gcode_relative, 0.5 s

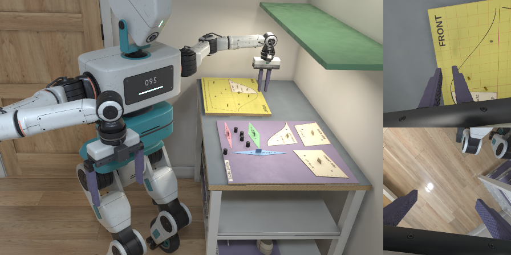R 349 -268 167, 0 0 -100, 0 100 0, 128. L 79 761 88, -1 0 -100, -66 -75 0, 22. Base. Camera 1005 -626 795, -62 60 -51, 68 73 3

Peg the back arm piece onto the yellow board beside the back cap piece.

T2 G91 G1 X113.7 Y-22.7 Z0.0 A0.1 B0.3 C0.6 S22.3
